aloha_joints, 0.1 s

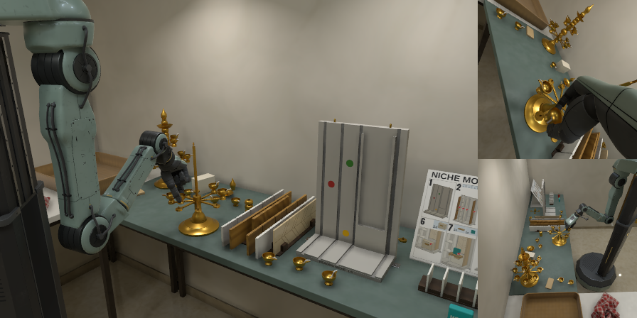R joints -54 -9 134 3 -85 -28, 308 336 974, 26 -5 -96, 21 98 1, 20, tips 20 29 149, 20 82 150, 8 54 76, -14 52 67. Torso joints 728. Base. Camera 326 -950 1484, 15 95 -29, 99 -16 -3
[-0.942, -0.156, 2.341, 0.056, -1.490, -0.495, 0.17, 0.020, 0.029, 0.149, 0.020, 0.082, 0.150, 0.008, 0.054, 0.076, -0.014, 0.052, 0.067, 0.728, 0.000, 0.000, 0.000]

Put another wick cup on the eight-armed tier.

[-0.972, -0.165, 2.336, 0.046, -1.472, -0.477, 0.04, 0.021, 0.039, 0.147, 0.021, 0.072, 0.148, 0.008, 0.054, 0.076, -0.014, 0.052, 0.067, 0.728, 0.000, 0.000, 0.000]
